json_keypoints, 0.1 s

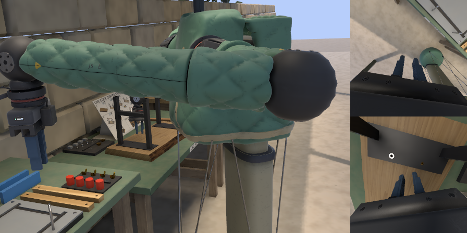R 188 -801 825, 3 11 -99, 95 -31 0, 22. L 599 532 1222, 0 0 -100, -24 -97 0, 22. Base. Camera 497 1268 1491, -24 -93 -27, -96 27 -6
{"right": {"points": [184.2, -814.2, 944.6, 168.5, -794.7, 825.4, 208.0, -807.6, 825.4]}, "left": {"points": [599.2, 532.4, 1342.3, 594.0, 511.5, 1222.3, 604.1, 552.8, 1222.2]}, "base": [0.0, 0.0, 0.000]}

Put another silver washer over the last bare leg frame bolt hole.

{"right": {"points": [220.3, -850.4, 951.6, 201.0, -836.5, 832.1, 242.1, -842.8, 832.0]}, "left": {"points": [598.6, 532.1, 1342.4, 593.4, 511.3, 1222.5, 603.5, 552.5, 1222.4]}, "base": [0.0, 0.1, 0.000]}
